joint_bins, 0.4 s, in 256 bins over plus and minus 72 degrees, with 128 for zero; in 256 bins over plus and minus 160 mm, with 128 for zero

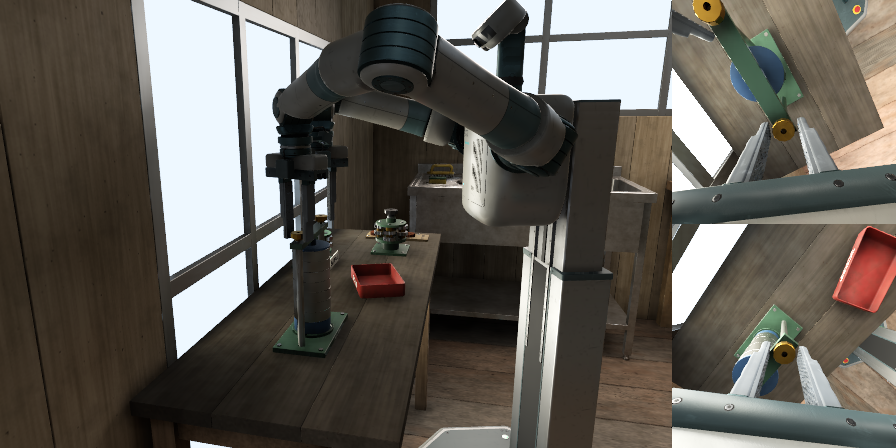R joints 106 12 -97 106 -76 83 -14, 507 37 1069, 0 0 -100, -96 -26 0, 41. L joints 118 39 -115 112 -73 76 119, 553 200 1066, 0 0 -100, -80 60 0, 41. Torso joints 735. Base. Camera 500 1207 1323, -2 -97 -23, -100 3 -1

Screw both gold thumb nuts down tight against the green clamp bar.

132 127 123 128 131 123 174 1 124 129 133 128 126 132 81 2 129 128 128 128
